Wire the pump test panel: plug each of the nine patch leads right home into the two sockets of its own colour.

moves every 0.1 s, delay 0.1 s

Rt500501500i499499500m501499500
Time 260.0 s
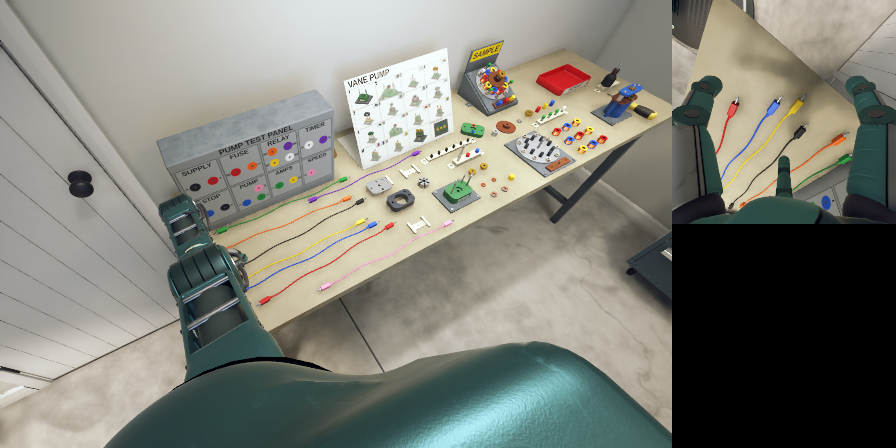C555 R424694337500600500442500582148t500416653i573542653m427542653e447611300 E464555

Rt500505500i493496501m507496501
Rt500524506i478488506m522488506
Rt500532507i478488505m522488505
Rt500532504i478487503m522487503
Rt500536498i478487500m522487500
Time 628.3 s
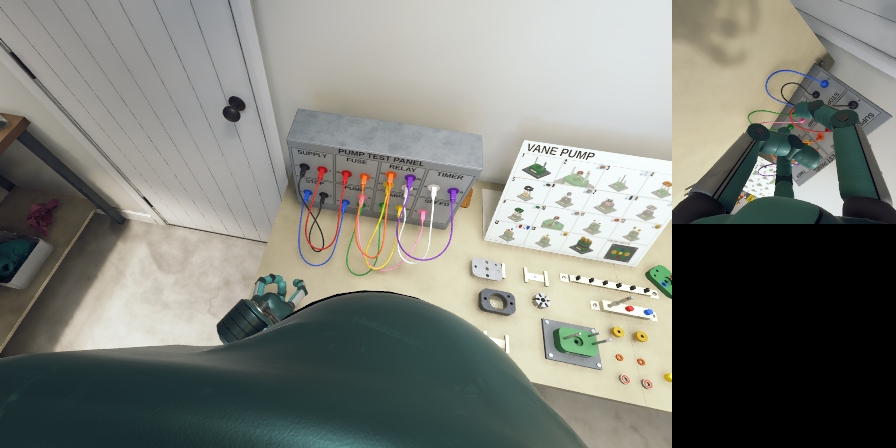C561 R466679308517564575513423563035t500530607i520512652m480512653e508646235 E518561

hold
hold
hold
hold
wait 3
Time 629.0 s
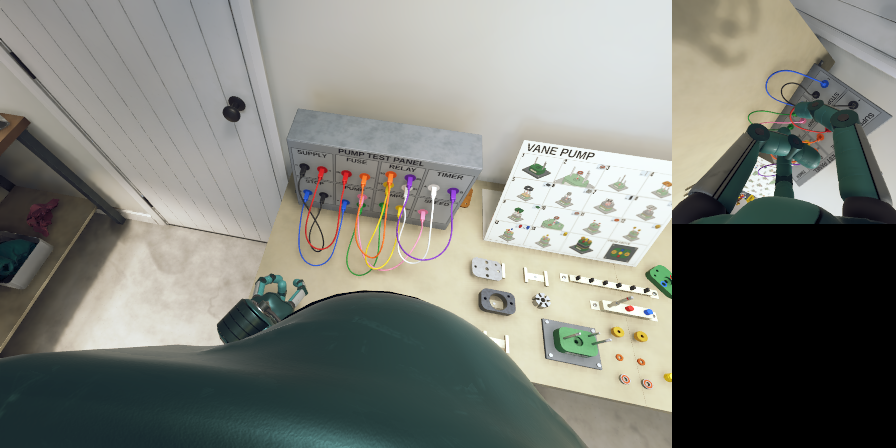C561 R466679308517564575513423563035t500530607i520512652m480512653e507646235 E518561

hold
hold
hold
hold
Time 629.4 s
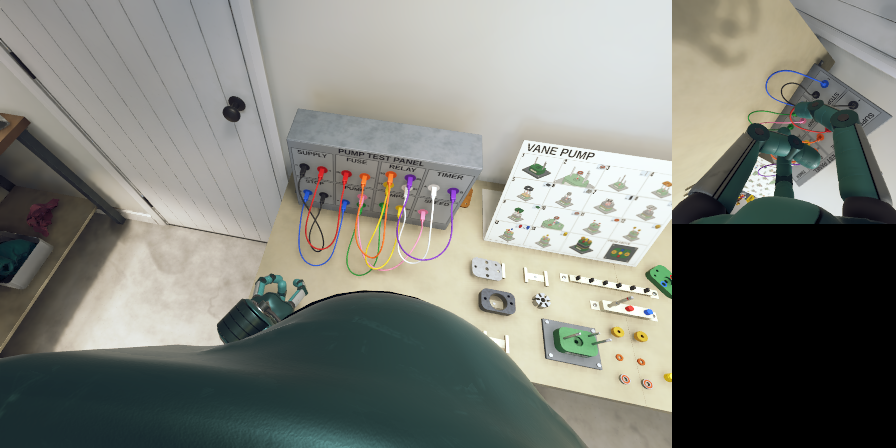C561 R466679308517564575513423563035t500530606i520512652m480512653e508646235 E518561

hold
hold
hold
hold
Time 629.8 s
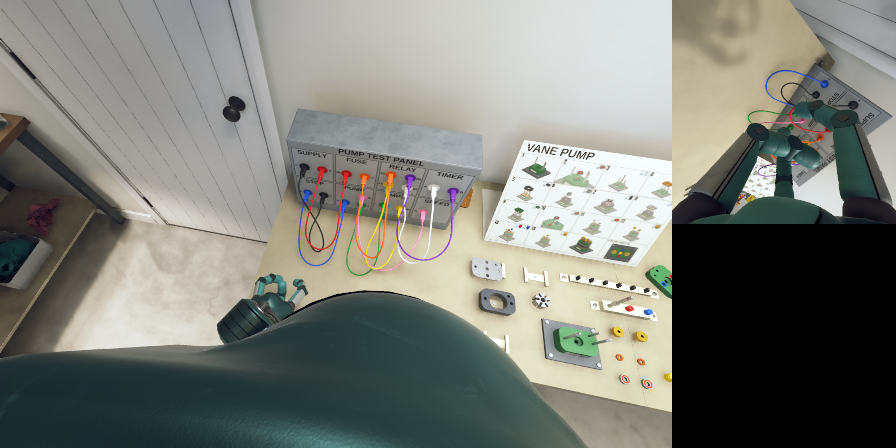C561 R466679308517564575513423563035t500530606i520512652m480512653e508646235 E518561

done
